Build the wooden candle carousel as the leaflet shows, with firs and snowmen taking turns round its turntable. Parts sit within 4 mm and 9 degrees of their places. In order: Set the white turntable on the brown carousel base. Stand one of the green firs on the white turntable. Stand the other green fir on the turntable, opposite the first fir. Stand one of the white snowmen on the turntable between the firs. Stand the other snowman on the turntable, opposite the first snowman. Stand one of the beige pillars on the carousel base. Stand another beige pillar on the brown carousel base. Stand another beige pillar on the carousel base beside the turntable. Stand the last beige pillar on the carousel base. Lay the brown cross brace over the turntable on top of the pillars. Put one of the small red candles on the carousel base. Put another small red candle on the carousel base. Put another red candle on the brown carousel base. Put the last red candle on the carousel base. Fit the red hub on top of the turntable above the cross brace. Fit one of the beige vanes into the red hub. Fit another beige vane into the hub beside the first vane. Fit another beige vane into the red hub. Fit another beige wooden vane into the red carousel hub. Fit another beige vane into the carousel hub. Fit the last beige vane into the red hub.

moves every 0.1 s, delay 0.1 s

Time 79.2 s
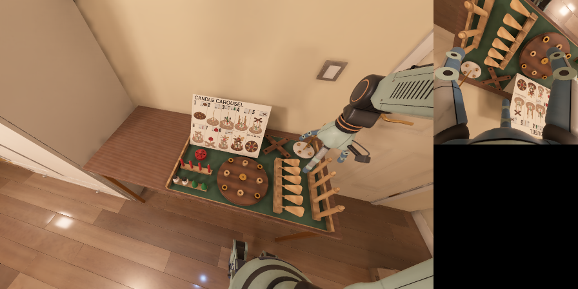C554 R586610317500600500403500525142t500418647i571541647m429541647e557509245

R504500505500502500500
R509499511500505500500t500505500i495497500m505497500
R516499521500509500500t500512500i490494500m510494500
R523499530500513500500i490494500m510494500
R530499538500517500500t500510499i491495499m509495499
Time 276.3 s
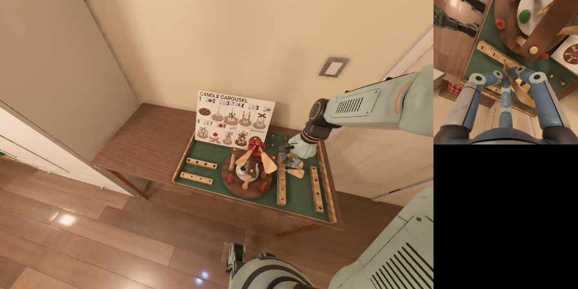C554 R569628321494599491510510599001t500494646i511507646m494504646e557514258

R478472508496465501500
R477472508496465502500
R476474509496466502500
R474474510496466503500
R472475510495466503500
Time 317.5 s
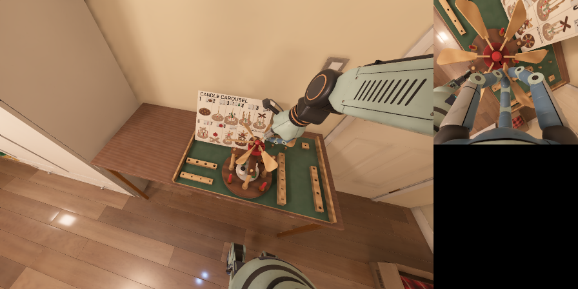C554 R544601329486593533594503534001t500493646i510506647m494503646e551505232

R498514499502499500500
R500509500
hold
hold
hold
hold
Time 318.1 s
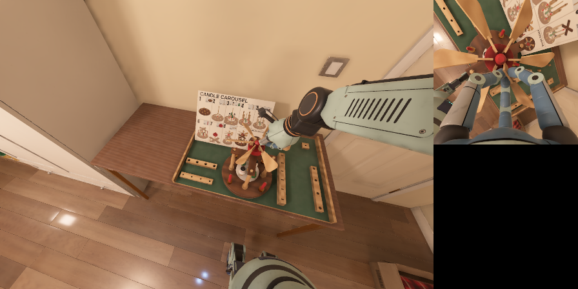C554 R543606328486592536594501535001t500493646i510506647m494503646e550505231

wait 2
R500501501500501499500
R500502501499501498500
R500503501499501498500
R500504501499501498500
R500504499
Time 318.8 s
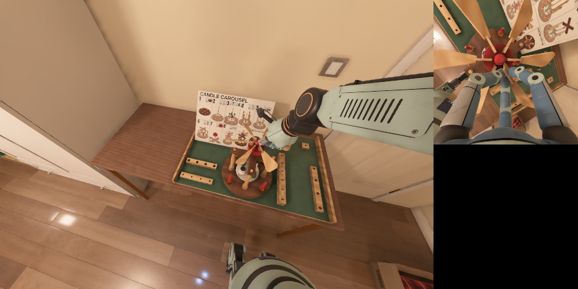C554 R543607329488593535594499534001t500493646i510506647m494503646e550505231

R500503498
R501503498
R501503498
R501502498
R501502498
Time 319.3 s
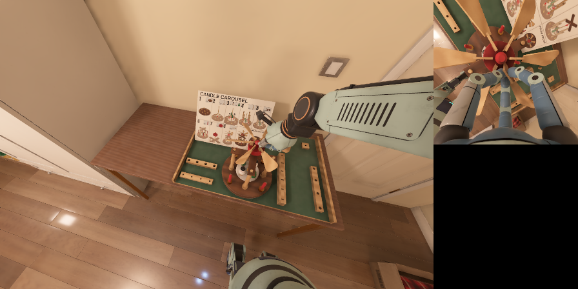C554 R544609328489593535594498534001t500493646i510506647m494503646e550505232

R501502498
R500502499499500500500
R500501501495501501500
R501501503491501502500
R501501505489501502500
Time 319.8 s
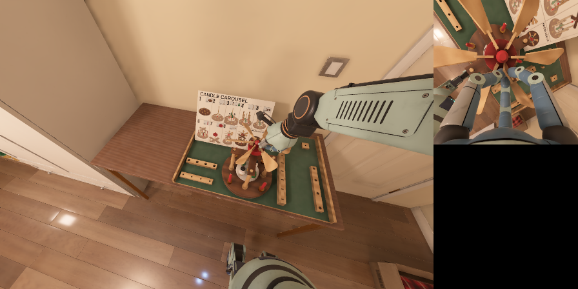C554 R544610328488595528594502533001t500493646i510506647m494503646e551506235

R501500505487502503500
R501500504488502503500
R501501504491501502500
R500501502494500501500
R500501501497500501500
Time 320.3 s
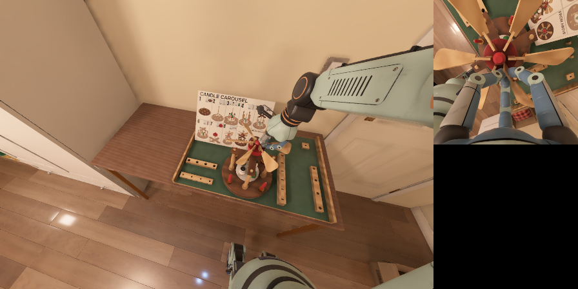C554 R544610329484598510595512530001t500493646i510506647m494503646e551508245

hold
hold
hold
hold
hold
R500500500500502499500
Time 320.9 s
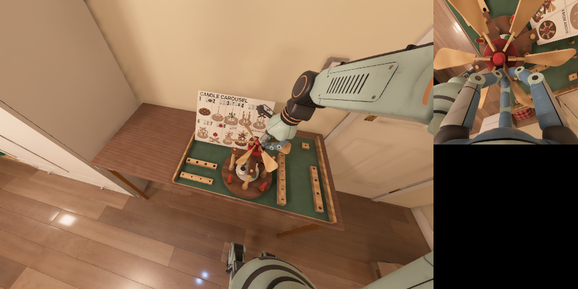C554 R544611329484598510595513530001t500493646i510506647m494503646e551509246

R499500500499503497500
R498500500499503496500
R498501500499504496500
R498501500499504496500
R498500500499504497500
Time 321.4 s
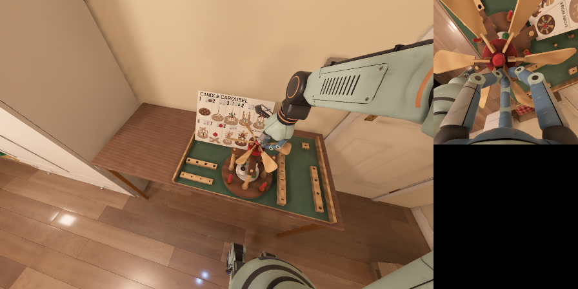C554 R544611329491599509597507523001t500493646i510506647m494503646e550509246

R498500499498504497500
R499501499498503497500t500507496i490493494m509495495
R499501500499502498500t500502499i496498498m503498498
Rt500499500i501501500m499501500
Rt500497500i503502500m497502500
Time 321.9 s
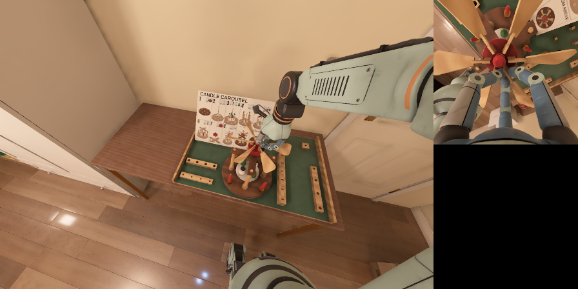C554 R543611329495600507598503518003t500492647i511507648m493503646e550509247

Rt500495500i504502500m496503500
Rt500492500i506502499m494504500
Rt500493500i504501499
Ri501500499m496503500
Rt500496501m496503501
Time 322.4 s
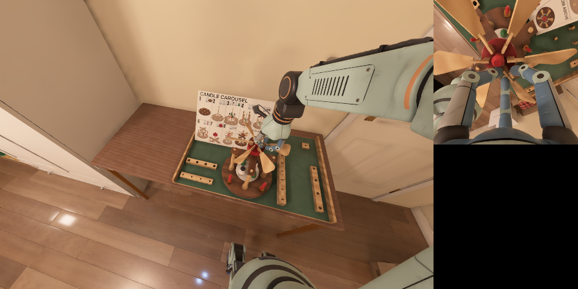C554 R543611329495600507598503518015t500486646i516509647m488506646e550509247

R501500500m497504501
Rt500497501i499499500
R502501500t500497501m499503501
R502501501m499502501
R501500501
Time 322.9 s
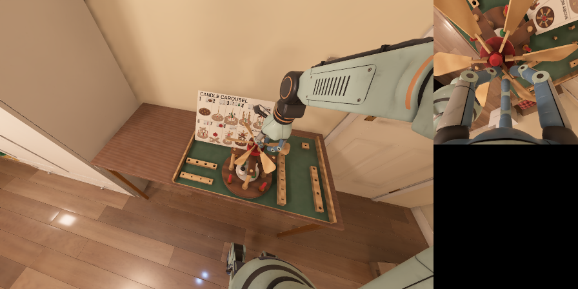C554 R544611329495600507598503518019t500483647i515508646m484509647e550509247

R501500500
Rt500499500m501500500
R500500500
Rt500500501
Rt500501500m501499499
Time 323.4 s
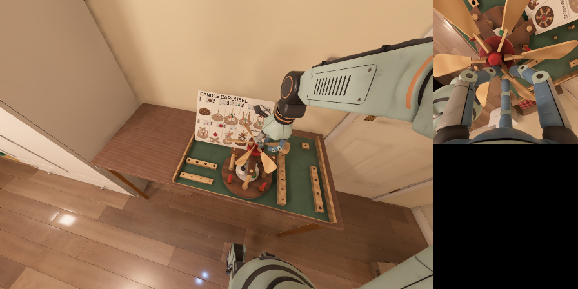C554 R544611329495600507598503518020t500482647i515508646m484510647e550509247

R500499500
R500495500
R500491500
R498489499
R495491497
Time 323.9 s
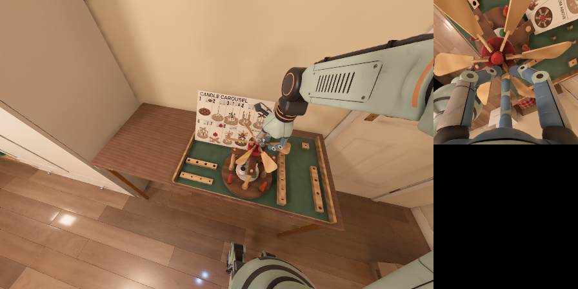C554 R544608329495600507598503518018t500483647i515508646m485509646e550509246

R492495496
R491499495
R494501497
R498502499
R500503500
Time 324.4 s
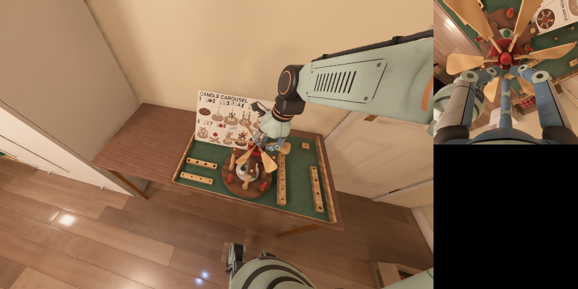C554 R541607327495600507598503518018t500483647i515508646m485509646e549508244

R500504500
R500505500
R500505500
R500505500
R500505500
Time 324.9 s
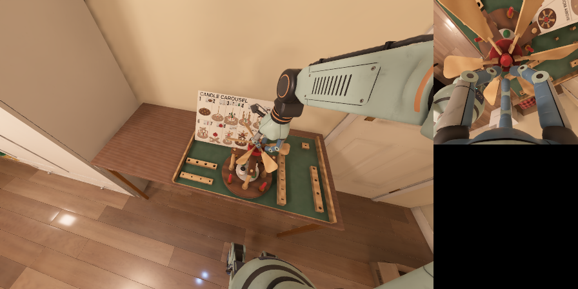C554 R541609327495600507598503518018t500483647i514508646m485509646e549508245

hold
hold
R499496500i502502502
R499488500t500494500i509505502m495503500
R499475501t500482500i518511501m484509500
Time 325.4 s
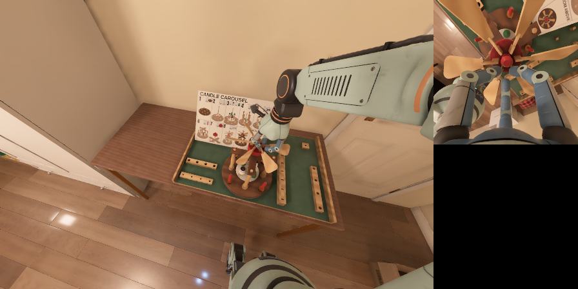C554 R540607327495600507598503518020t500482647i515509647m485509646e549508244

R498464503499500499500t500480500i518510500m482510500
R496459506497500498500
R495462508495500497500m493504500
R496472508495500497500
R497483505497500498500
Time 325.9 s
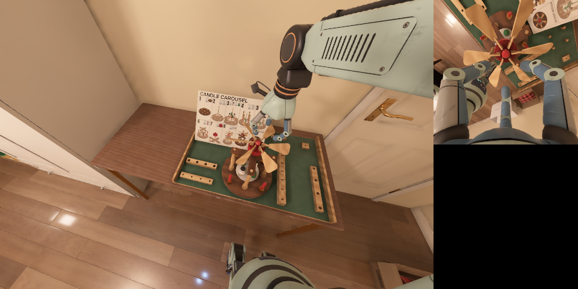C554 R539589330499600502598501518059t500462647i533519647m468519646e549508243

R498492502
hold
hold
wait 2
R505503499499499500500
R511505498499498500500
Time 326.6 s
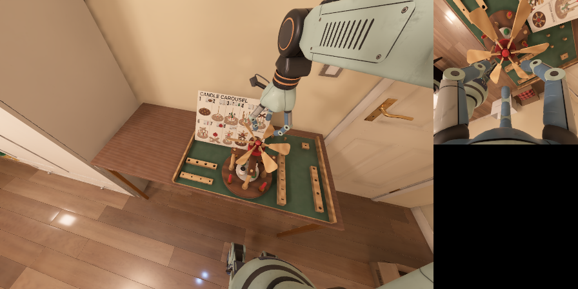C554 R538586330500600501598500518060t500462647i533519647m467519646e548508245

R521510495500496500500
R530515493500494500500
R537521491500492499500
R540525491500491499500
R534528492500492500500
